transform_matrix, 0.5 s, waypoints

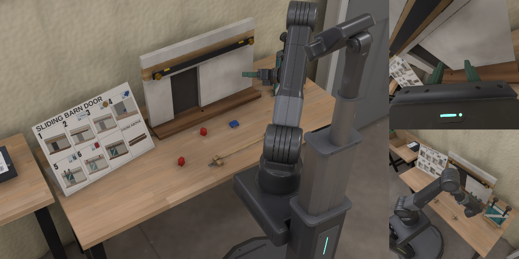R 595 -195 193, 79 54 -29, 33 -77 -55, 46. Base. Camera -846 713 1430, 68 -30 -67, -44 -90 -4
matrix: 0.518 0.327 0.791 0.595 -0.341 -0.769 0.541 -0.195 0.785 -0.550 -0.287 0.193; gripper: 0.046
base: 0.000 0.000 0.000

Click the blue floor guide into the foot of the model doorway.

matrix: 0.479 0.724 0.497 0.568 0.243 -0.653 0.717 -0.160 0.844 -0.223 -0.488 0.133
